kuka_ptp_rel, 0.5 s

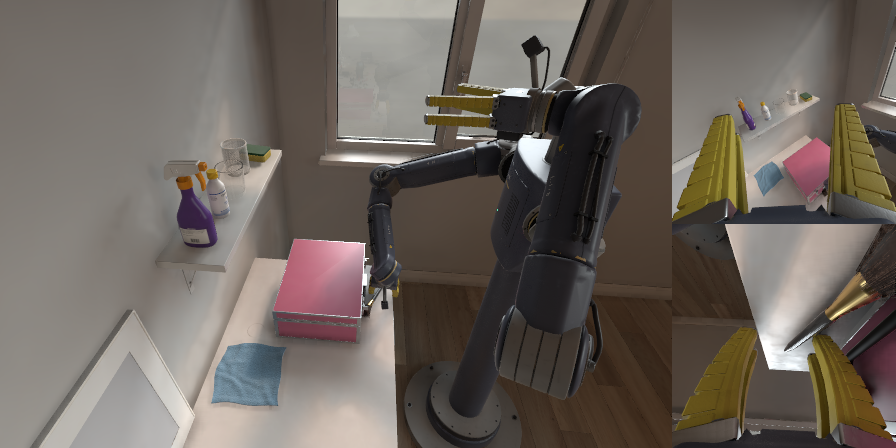R joints 73 6 -116 97 -144 113 -26, 429 -51 16, -2 -46 -89, 100 -4 0, 68. L joints 113 61 -30 131 -123 103 14, 376 259 846, 87 -48 -11, -49 -87 -9, 110. Camera 470 947 1069, 11 -79 -60, -99 -14 0

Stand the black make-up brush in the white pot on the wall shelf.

R: PTP_REL {A1 0.00, A2 -0.01, A3 -0.04, A4 0.09, A5 -0.20, A6 0.00, A7 0.28}
R: GRIP(28.2)
